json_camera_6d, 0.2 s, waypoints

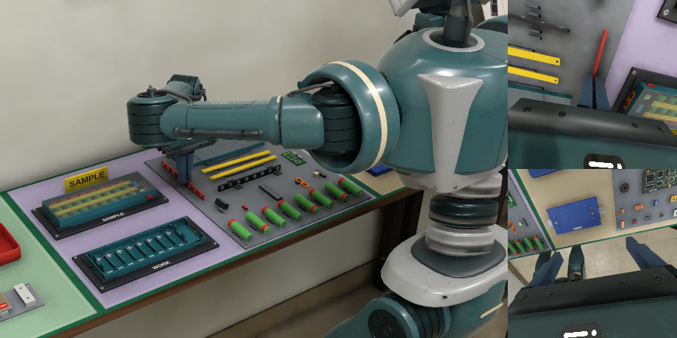R 400 -240 1778, -5 86 52, 80 -28 54, 110. L -152 16 1726, -4 86 51, -80 28 -53, 3. Base. Camera 934, 5 -86 -52
{"right": {"position": [0.400, -0.240, 1.778], "rotation": [-0.602, -0.437, 0.668, 0.797, -0.278, 0.536], "gripper": 0.110}, "left": {"position": [-0.152, 0.016, 1.726], "rotation": [0.600, 0.433, -0.673, -0.799, 0.279, -0.533], "gripper": 0.003}, "base": [0.000, 0.000, 0.000]}

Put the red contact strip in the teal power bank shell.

{"right": {"position": [0.400, -0.240, 1.778], "rotation": [-0.602, -0.437, 0.668, 0.797, -0.278, 0.536], "gripper": 0.110}, "left": {"position": [-0.151, 0.003, 1.717], "rotation": [0.603, 0.432, -0.670, -0.796, 0.281, -0.536], "gripper": 0.000}, "base": [0.000, 0.000, 0.000]}
